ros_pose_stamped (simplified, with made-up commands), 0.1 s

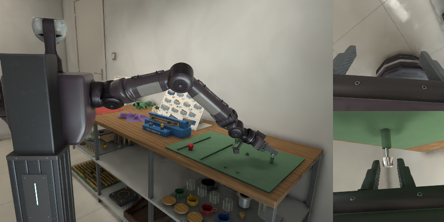R 53 -945 831, -3 -87 -50, 100 -4 0, 29. L 554 185 648, 0 0 -100, 0 -100 0, 110. Base. Camera -859 -391 1237, 97 -7 -23, -6 -100 2
right_pose: {position: {x: 0.0526, y: -0.9446, z: 0.8307}, orientation: {x: 0.623, y: 0.601, z: -0.361, w: 0.347}}
right_gripper: {position: 0.0289}
left_pose: {position: {x: 0.5537, y: 0.1848, z: 0.6483}, orientation: {x: -1.000, y: 0.000, z: 0.001, w: 0.001}}
left_gripper: {position: 0.1100}
base: {forward: 0.0000, left: 0.0000, turn_left: 0.000}

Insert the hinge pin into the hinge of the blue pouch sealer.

right_pose: {position: {x: 0.0527, y: -0.9444, z: 0.8306}, orientation: {x: 0.623, y: 0.601, z: -0.361, w: 0.347}}
right_gripper: {position: 0.0000}
left_pose: {position: {x: 0.5536, y: 0.1849, z: 0.6484}, orientation: {x: -1.000, y: 0.000, z: 0.001, w: 0.002}}
base: {forward: 0.0001, left: -0.0001, turn_left: 0.000}
